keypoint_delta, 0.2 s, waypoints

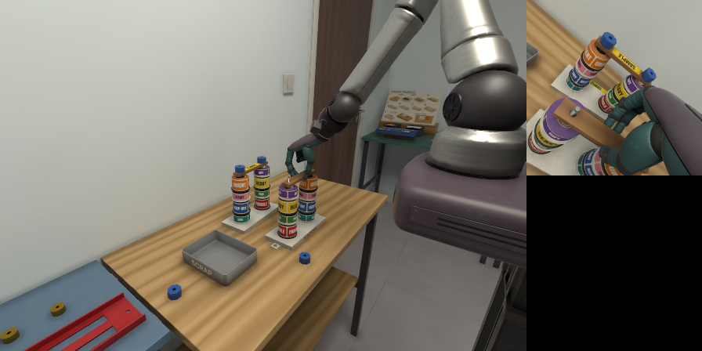R 109 286 775, 0 100 2, -80 -1 59, 22, tips 15 26 124, 24 64 125, 6 63 126, -10 43 56, -22 42 51. Base. Camera 1283, 0 35 94, 100 0 0

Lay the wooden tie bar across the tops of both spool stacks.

R499495499505499497495499504t500496500i500504500m500504500r500500500l500500500
